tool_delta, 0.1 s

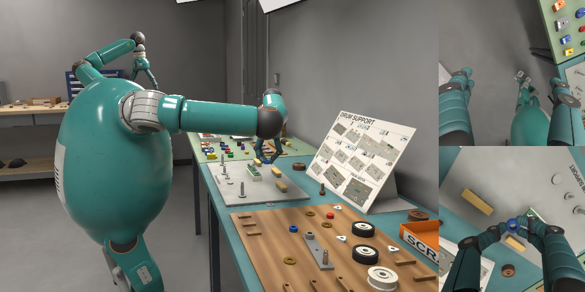R 174 368 1258, -6 100 4, -82 -7 56, 13, tips 0 -15 144, 12 14 145, -12 15 145. L -386 121 1749, 3 100 4, 94 -2 -34, 126, tips 0 75 145, 12 -74 147, -12 -74 147. Base. Camera 469, -1 24 97, 100 2 0

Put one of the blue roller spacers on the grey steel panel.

R473559504500499502487t500515494i500488495m500487495 L500500500
